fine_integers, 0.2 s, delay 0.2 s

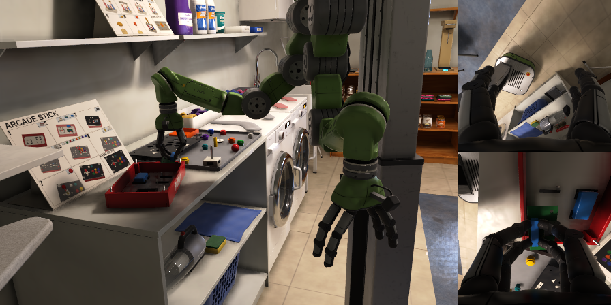R 544 -159 93, -1 -1 -100, 100 3 -1, 7, tips 18 -11 146, 18 12 146, -18 12 146, -18 -11 146. L 86 439 75, 0 0 -100, 92 39 0, 126, tips 18 74 147, 18 -74 147, -18 -74 147, -18 74 147. Base. Camera 294 1100 477, 4 -96 -29, -100 -3 -5
54360,-15877,9290,21826,22544,-241,681,1844,-1099,14594,1842,1182,14590,-1842,1176,14582,-1842,-1101,14578,8582,43922,7518,-17413,-26139,8,12610,1842,7400,14658,1842,-7405,14655,-1842,-7405,14655,-1842,7408,14654,0,0,0

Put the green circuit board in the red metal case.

55789,-11979,5362,22417,21944,12,0,1844,731,13643,1842,-1613,13089,-1842,-1486,13132,-1842,1594,13078,8601,43944,7499,-17406,-26136,-7,12610,1842,7401,14657,1842,-7409,14653,-1842,-7409,14653,-1842,7409,14653,-3,-1,1
